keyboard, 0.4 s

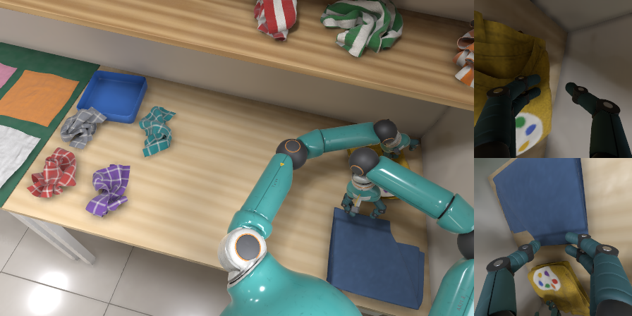R 433 907 394, 32 93 -18, -83 36 42, 39, tips 0 -29 146, 12 27 147, -12 27 147. L 651 955 655, 66 72 20, 75 -67 -4, 39, tips 0 28 145, 12 -27 147, -12 -27 147. Base. Camera 1842, 5 84 53, 100 -6 0

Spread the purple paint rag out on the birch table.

L> a21 r15 s1 j1 z11 thumb 0 5 0 index 0 -5 0 middle 0 -5 0
